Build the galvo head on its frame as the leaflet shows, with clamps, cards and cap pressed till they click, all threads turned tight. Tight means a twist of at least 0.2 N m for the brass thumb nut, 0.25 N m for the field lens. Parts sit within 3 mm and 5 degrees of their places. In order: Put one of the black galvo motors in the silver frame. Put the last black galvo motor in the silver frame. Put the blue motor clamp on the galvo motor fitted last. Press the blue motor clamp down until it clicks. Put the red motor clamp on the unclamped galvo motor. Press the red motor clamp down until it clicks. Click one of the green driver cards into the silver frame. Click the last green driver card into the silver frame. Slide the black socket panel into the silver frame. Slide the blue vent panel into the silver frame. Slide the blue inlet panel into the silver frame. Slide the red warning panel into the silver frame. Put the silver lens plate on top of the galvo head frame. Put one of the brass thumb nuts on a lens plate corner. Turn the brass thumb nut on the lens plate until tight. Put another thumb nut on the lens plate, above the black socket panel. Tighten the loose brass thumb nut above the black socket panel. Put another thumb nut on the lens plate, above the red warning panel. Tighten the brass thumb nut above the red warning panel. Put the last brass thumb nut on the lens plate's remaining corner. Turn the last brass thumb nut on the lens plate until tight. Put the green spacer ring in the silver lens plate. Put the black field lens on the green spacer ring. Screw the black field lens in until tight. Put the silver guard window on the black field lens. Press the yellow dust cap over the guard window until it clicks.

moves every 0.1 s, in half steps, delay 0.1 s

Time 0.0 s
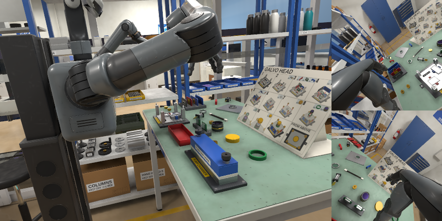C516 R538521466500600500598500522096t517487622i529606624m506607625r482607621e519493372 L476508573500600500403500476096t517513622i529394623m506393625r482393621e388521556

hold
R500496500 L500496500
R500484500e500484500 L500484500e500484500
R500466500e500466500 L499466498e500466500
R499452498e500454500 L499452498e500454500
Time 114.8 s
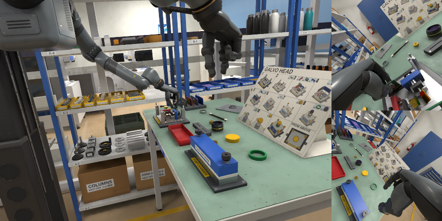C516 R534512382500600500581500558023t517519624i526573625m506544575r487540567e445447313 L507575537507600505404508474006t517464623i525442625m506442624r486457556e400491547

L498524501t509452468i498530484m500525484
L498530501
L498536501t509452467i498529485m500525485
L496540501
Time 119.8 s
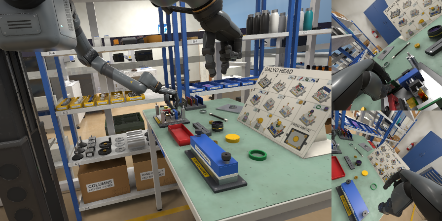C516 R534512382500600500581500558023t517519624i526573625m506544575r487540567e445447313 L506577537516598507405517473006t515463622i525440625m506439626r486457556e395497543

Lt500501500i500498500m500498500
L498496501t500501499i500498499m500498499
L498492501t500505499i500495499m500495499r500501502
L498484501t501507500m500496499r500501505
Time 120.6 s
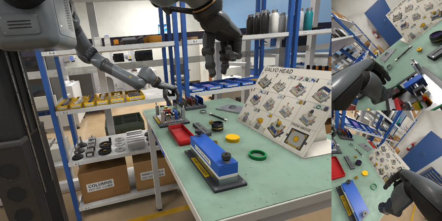C516 R534512382500600500581500558023t517519624i526573625m506544575r487540567e445447313 L506569537516598507405518473020t516472623i525435625m506435625r487460563e394493546

hold
hold
L501474496t500496500i500504500m500504500e500480515
L500448487496498501500t501488497i500506499m500507498r500500499
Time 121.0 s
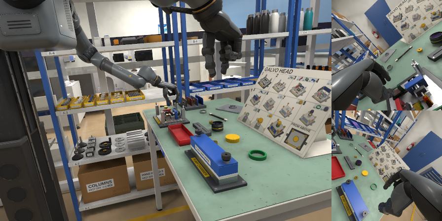C516 R534512382500600500581500558023t517519624i526573625m506544575r487540567e445447313 L506568537516598507405518473020t516472623i525435625m506435625r487460566e394492547

L503448468495498506500t500499500i500502500m500502500r500500501
L508464445495496510500t501493498i500504499m500504498r500501500
L512478425496494514500t502480492i499511496m500510495r500500498
L513490414496492516500t501500500i500501500m500501500r500500499
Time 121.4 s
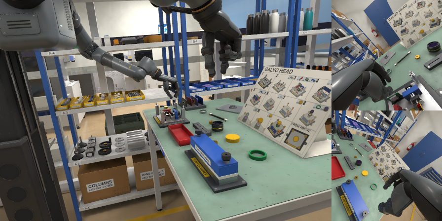C516 R534512382500600500581500558023t517519624i526573625m506544575r487540567e445447313 L507558528512599504405512470007t517464622i525440624m506440623r487460567e396487550

L513496421496494514500t501492498i500504499m500504499r500499498
L510496432495494512500t499512504i500494502m500493503r500500502e542520479
L507496454497496509500t499509503m500495502
L504498472
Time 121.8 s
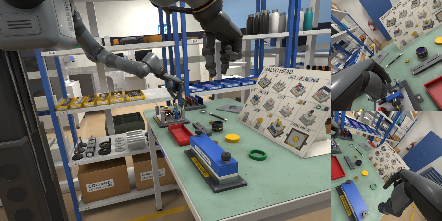C516 R534512382500600500581500558023t517519624i526573625m506544575r487540567e445447313 L510557512502600501406502465002t517461621i525442624m506442623r487460566e405493545

L500500487499500503500
hold
hold
L500500500
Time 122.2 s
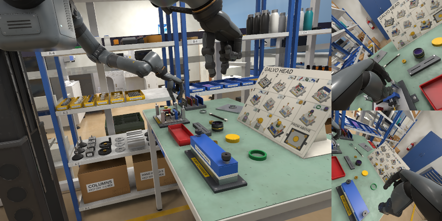C516 R534512382500600500581500558023t517519624i526573625m506544575r487540567e445447313 L510557510500600500406500465012t517467623i525438625m506439624r487460567e408494544

B500500501
B500500509
B500500525
R501500502 L499500503 B500500544
R500500506 B500500558
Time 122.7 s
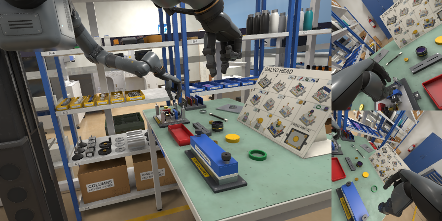C516 R535512386500600500580500560023t517519624i526573625m506544575r487540567e448447314 L508557513500600501407500462012t517468623i525438625m506439624r487460567e405494544

R500498508 L498502507500498500500 B500500566
B500500569
B500500567
B500500559
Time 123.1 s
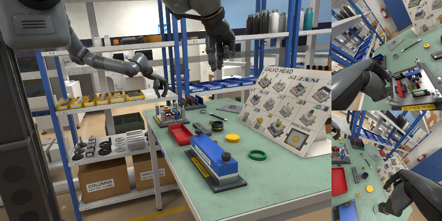C516 R541512415500600500567500574023t517519624i526573625m506544575r487540567e469447328 L490557534500600501416500445012t517468623i525438625m506439624r487460567e383494546

B500500547
B500500531
L501500497 B500500513
R500500494 L503498497500502500500 B507500500
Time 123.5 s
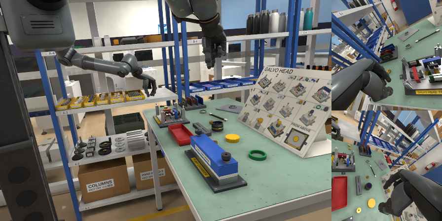C516 R541512438500600499555501584023t517519624i526573625m506544575r487540567e483447341 L473557549500600500426500433012t517468623i525438625m506439624r487460567e366494544

B519500494
B534500492
B546500491
R514508510 B554499489
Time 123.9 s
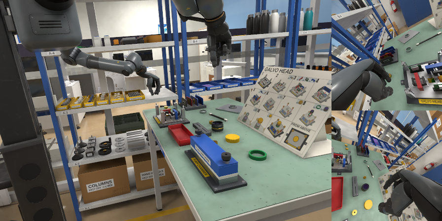C516 R546511439501600500556500583023t517519624i526573625m506544575r487540567e489447344 L480556550501600501424501434012t517468623i525438625m506439624r487460567e373494548

B558499488
L502502499 B558499489
B552500492
B544500493
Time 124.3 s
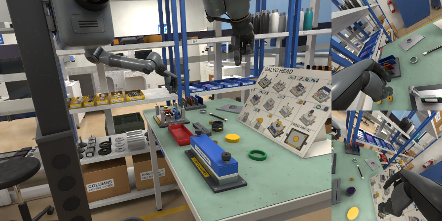C516 R572512448500600500559501581023t517519624i526573625m506544575r487540567e506447353 L509557562500600500422500437012t517468623i525438625m506439624r487460567e398494560

B532500494
B518500496
hold
hold
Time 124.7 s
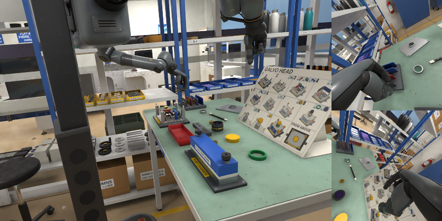C516 R583513452499600499560501580023t517519624i526573625m506544575r487540567e517447358 L522558566499600500421500438012t517468623i525438625m506439624r487460567e413494568

hold
hold
hold
hold
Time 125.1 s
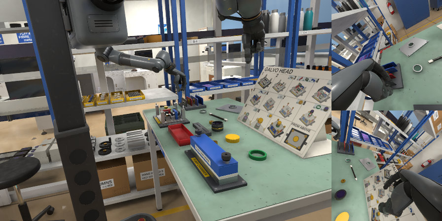C516 R581512450500600500560500580023t517519624i526573625m506544575r487540567e517447358 L520557565500600501421501438012t517468623i525438625m506439624r487460567e413494567

hold
hold
hold
L500504508500506500500
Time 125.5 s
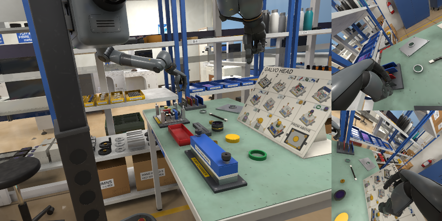C516 R582512451500600500560500580023t517519624i526573625m506544575r487540567e517447358 L520557566500600500421500438012t517468623i525438625m506439624r487460567e413494567

L507510523500514500500
L514520546500528500500
L517528562499538498500
L516530571499544498500
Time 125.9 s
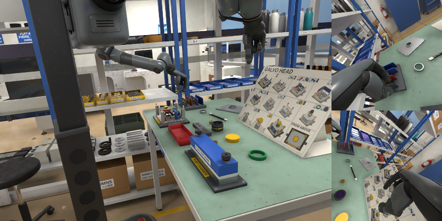C516 R582512451500600500560500580023t517519624i526573625m506544575r487540567e517447358 L522559570500600501415500447012t517468623i525438625m506439624r487460567e413491569

L515526569499542498500
L514518552501532497500
L508512533501520497500
L504506513
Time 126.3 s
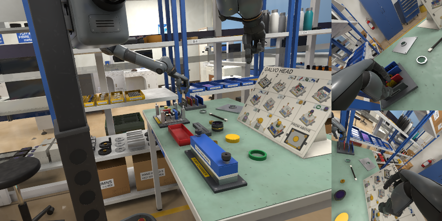C516 R581512451500600500560500580023t517519624i526573625m506544575r487540567e517447358 L525565585501600501403501476012t517468623i525438625m506439624r487460567e417484575

L499500504500502500500
L500498500
hold
L500504500
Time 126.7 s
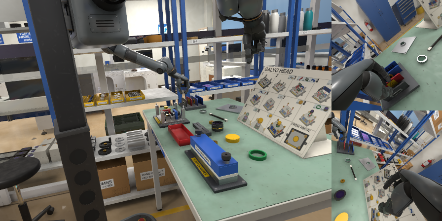C516 R581512451500600500560500580023t517519624i526573625m506544575r487540567e517447358 L525565586501600501402501478012t517468623i525438625m506439624r487460567e419483575

L499516504
L501532510501498502500
L501542510
L500542506501498502500
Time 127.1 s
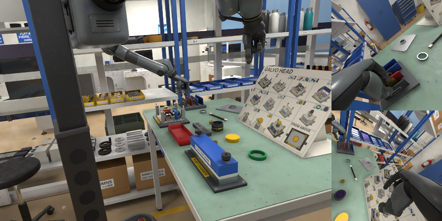C516 R581512451500600500560500580023t517519624i526573625m506544575r487540567e517447358 L526570587500600501403500477012t517468623i525438625m506439624r487460567e420484574

L499534503
L498524501
hold
hold
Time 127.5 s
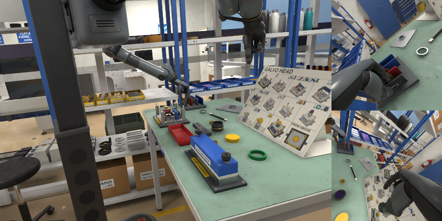C516 R582512451500600500560500580023t517519624i526573625m506544575r487540567e517447358 L525577588499600501403499477012t517468623i525438625m506439624r487460567e422488572

hold
L500500500
Lt500497500i500503500m500503500
Lt500495500i500505500m500505500
Lt500495500m500505500
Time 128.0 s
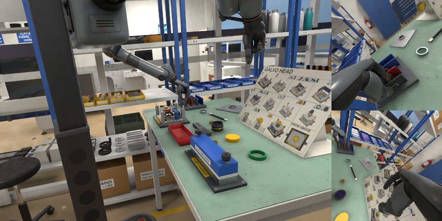C516 R581512451500600500560500580023t517519624i526573625m506544575r487540567e517447358 L525577588499600501403500477012t517468623i525438625m506439625r487460567e422488572

Lt500495500i500505500m500505500
Lt500496500i500505500m500505500
Lt500501500i500505500m500501500
Lt501493498i500503499m500503498r500500499
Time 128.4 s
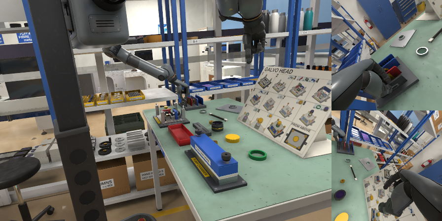C516 R581512451500600500560500580023t517519624i526573625m506544575r487540567e517447358 L525577588499600501403500477002t517463624i524444625m506445625r487460567e422488572

Lt502481492i499507496m500508495r500500497
Lt504469486i499512494m500513493
Lt504469485i499514493m500514492r500500497
Li499515493r500500497
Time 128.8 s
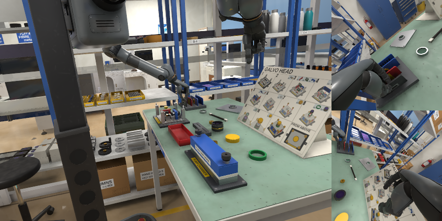C516 R582512451500600500560500580023t517519624i526573625m506544575r487540567e517447358 L525577588499600501403500477000t516461623i524445624m506446624r487460565e422488572

Lr500500497
Lr500500497
Lr500500497
hold
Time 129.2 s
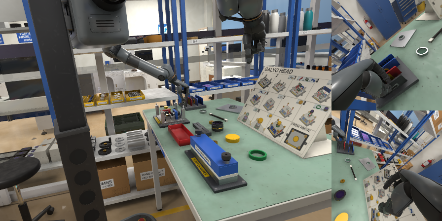C516 R582512451500600500560500580023t517519624i526573625m506544575r487540567e517447358 L525577588499600501403500477000t516460623i524446624m506446624r487460562e422488572

Lr500499497
hold
hold
Lt505471485r500499499
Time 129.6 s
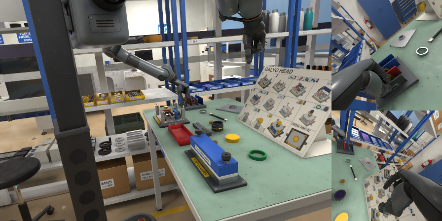C516 R582512451500600500560500580023t517519624i526573625m506544575r487540567e517447358 L525577588499600501403500477000t516460623i524446624m506446624r487459558e422488572

L500496500
L500486500
L500468500
L499442498
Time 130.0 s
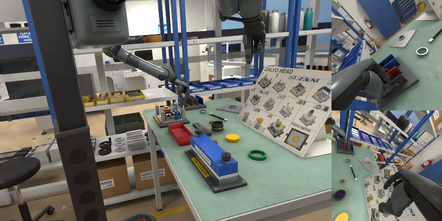C516 R582512451500600500560500580023t517519624i526573625m506544575r487540567e517447358 L525576588499600501403500477000t516460623i524445624m506446624r487458557e422488572

L500420494499502498500e482454529
L510420478500508492500
L522436456500516487500
L535458431500526481500
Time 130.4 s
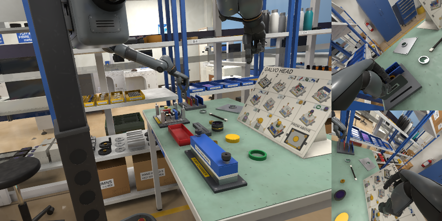C516 R581512451500600500560500580023t517519624i526573625m506544575r487540567e517447358 L526561586502600501402502479000t516459623i524445624m506446624r487458557e418480577

L543474416501532477500
L546486406500536473500
L548488404499536471500
L548488406497536471500t505472486i499516493r500499500
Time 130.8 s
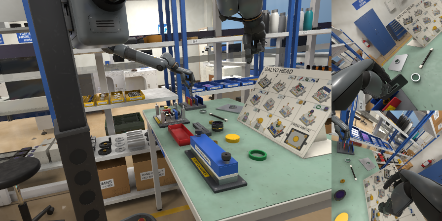C516 R582512451500600500560500580023t517519624i526573625m506544575r487540567e517447358 L536555569519598500402519501000t516459623i524445624m506446624r487458557e419483575

L548488406493536471500
L549488407491536471500
L546490411492536473500
L536490420492536480500
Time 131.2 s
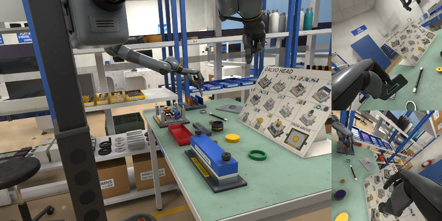C516 R581512451500600500560500580023t517519624i526573625m506544575r487540567e517447358 L547552548537592489411539526000t517459623i524445624m506446624r486457557e426486573

L522490430493536483500
L506488444495536489500
L489488457496536495500
L471486475500536500500
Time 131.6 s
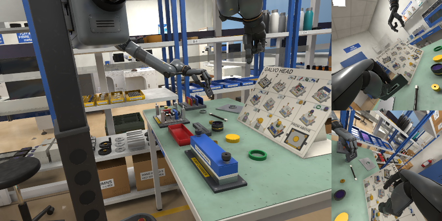C516 R582512451500600500560500580023t517519624i526573625m506544575r487540567e517447358 L553550532543586473427551546000t517459623i524445624m506446624r486457557e440479574

L457488488502534506500
L440488502507534510500
L424488513513534515500
L410488526517534516500
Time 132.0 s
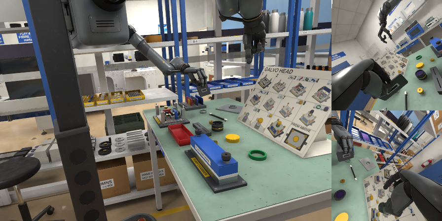C516 R582512451500600500560500580023t517519624i526573625m506544575r487540567e517447358 L546547528535587465439549562000t517459623i524445624m506446624r486457557e447465577

L401488531520534517500
L397488534524534516500
L397486534526534515500
L395486533526534515500e473432508
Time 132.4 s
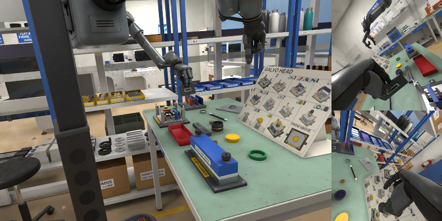C516 R582512451500600500560500580023t517519624i526573625m506544575r487540567e517447358 L524545534516595473454531583000t517459623i524445624m506446624r486457557e445448581

L397490532525532513500e461450510
L408504528524530509500e463474507
L424522524521524506500e471494507
L452546515512516505500e485532505
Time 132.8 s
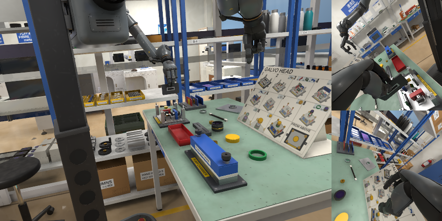C516 R582512451500600500560500580023t517519624i526573625m506544575r487540567e518447358 L502544541503599489473511596000t517459623i524445624m506446624r486457557e438437583

L479560507505508503500e499546504
L492546500
hold
hold
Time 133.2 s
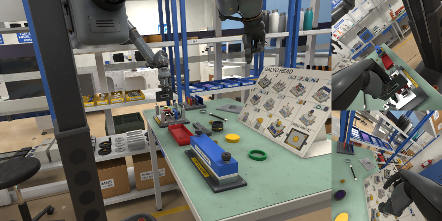C516 R581512451500600500560500580023t517519624i526573625m506544575r487540567e517446358 L495553543500600495480505598000t517459623i524445624m506446624r486457557e436444583

hold
hold
hold
L502506506502500499500
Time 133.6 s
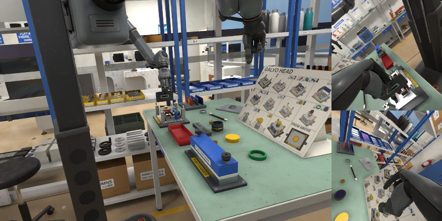C516 R581512451500600500560500580023t517519624i526573625m506544575r487540567e517447358 L496554543500600495480505598000t517459623i524445624m506446624r486457557e436444583

L503512510502502499500t506473487i499517492
L503518510501502497500
L503520510501502497500
L502516506
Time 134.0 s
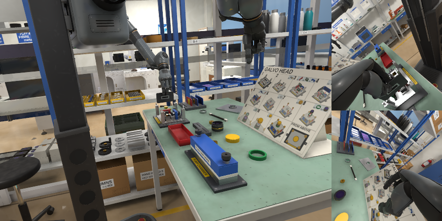C516 R582512451500600500560500580023t517519624i526573625m506544575r487540567e517447358 L496556545501600496481504598000t517460623i524445624m506446624r486457557e437446583

L503508501
L500504500
L499502498
L500502500
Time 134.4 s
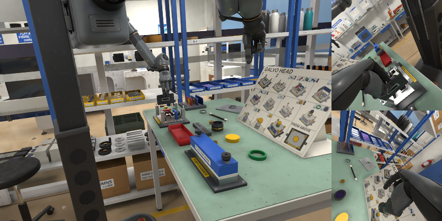C516 R581512451500600500560500580023t517519624i526573625m506544575r487540567e517447358 L496559546502600496482504598000t517460623i524445624m506446624r486457557e438448583

hold
L499500503
L499500504
L498502501
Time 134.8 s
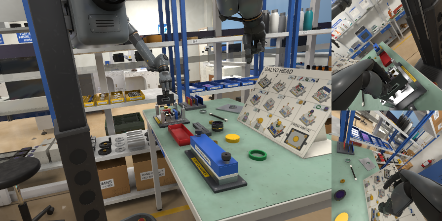C516 R581512451500600500560500580023t517519624i526573625m506544575r487540567e517447358 L496559546502600496482504598000t517460623i524445624m506446624r486457557e438448583

L499504498
L499504498
L500502500
Lt504473487
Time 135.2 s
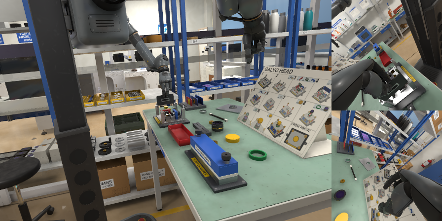C516 R581512451500600500560500580023t517519624i526573625m506544575r487540567e517447358 L496559546502600496482504598000t518460623i524445624m506446624r486457557e438448583

L503502501
L504504501
L506504500
hold
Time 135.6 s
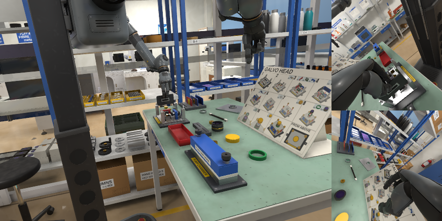C516 R581512451500600500560500580023t517519624i526573625m506544575r487540567e517447358 L496560546502600496482504598000t517460623i524445624m506446624r486457557e438448583

L503504503
L503508503
hold
L503508501502500499500
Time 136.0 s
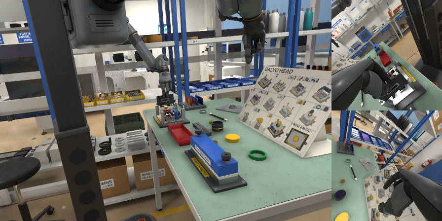C516 R581512451500600500560500580023t517519624i526573625m506544575r487540567e518447358 L496560546502600496482504598000t517460623i524445624m506446624r486457557e438449583

hold
hold
hold
L503502503
L503494503
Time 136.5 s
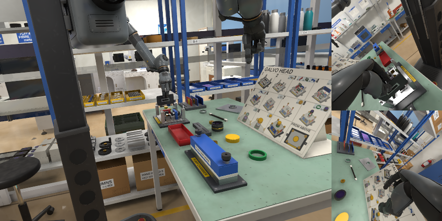C516 R581512451500600500560500580023t517519624i526573625m506544575r487540567e517447358 L496560545502600497482504598000t517460623i524445624m506446624r486457557e438448583

L503488503
L501484502
hold
hold
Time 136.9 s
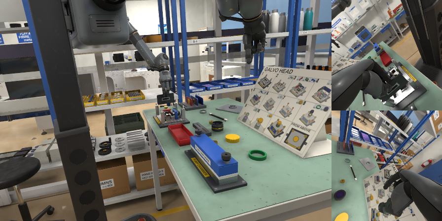C516 R582512451500600500560500580023t517519624i526573625m506544575r487540567e517447358 L497558546502600497482504598000t517460623i524445624m506446624r486457557e437447583

hold
L500498500
hold
L502502499498504501500
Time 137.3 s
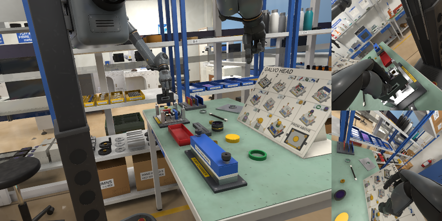C516 R581512451500600500560500580023t517519624i526573625m506544575r487540567e517447358 L496557546502600497482504598000t517460623i524445624m506446624r486457557e437446583

L501506497498508501500
L501506497498506501500t503473487i499518492m500513493
L500506500
hold
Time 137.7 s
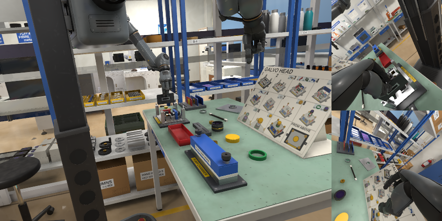C516 R582512451500600500560500580023t517519624i526573625m506544575r487540567e517447358 L497558546501600496485505599000t517460623i524445624m506446624r486457557e439448583

L498504501
L500502500
L501502497
L501502496
